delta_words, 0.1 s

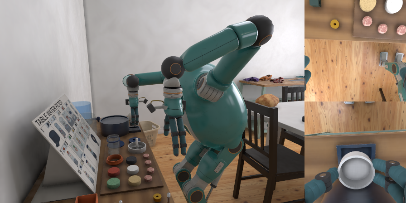R -114 376 1112, 0 100 0, 21 0 -98, 46, tips 0 -32 145, 12 32 146, -12 32 146. L 61 272 597, 0 100 0, -20 0 98, 126, tips 0 75 145, 12 -74 147, -12 -74 147. Base. Camera 438, 0 23 97, 100 2 0

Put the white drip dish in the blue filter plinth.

R left 1 down 7 near 1 close 15t500511497i500492498m500491498 B500500500
